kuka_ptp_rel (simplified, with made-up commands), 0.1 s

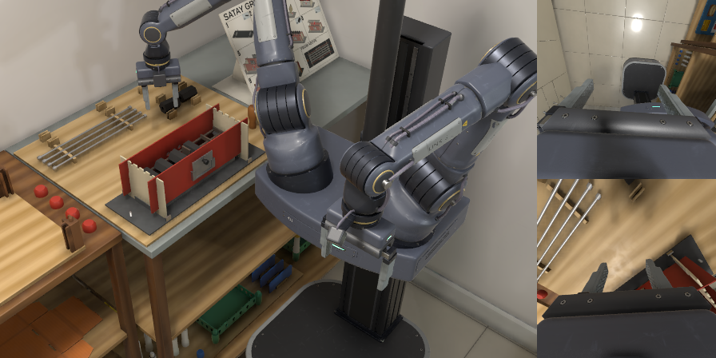R joints -31 -24 -92 106 -38 58 79, 117 -573 136, 1 1 -100, -78 62 0, 64. L joints -11 6 -1 103 -20 76 17, 386 221 276, 0 0 -100, 0 -100 0, 110. Torso joints 528. Base. Camera 1134 625 1178, -59 -48 -64, -64 77 2

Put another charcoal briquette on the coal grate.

R: PTP_REL {A1 -0.92, A2 -3.44, A3 -1.53, A4 -2.90, A5 -2.42, A6 1.71, A7 -6.66}
L: PTP_REL {A1 -0.03, A2 -0.02, A3 0.02, A4 -0.06, A5 0.00, A6 0.09, A7 0.01}
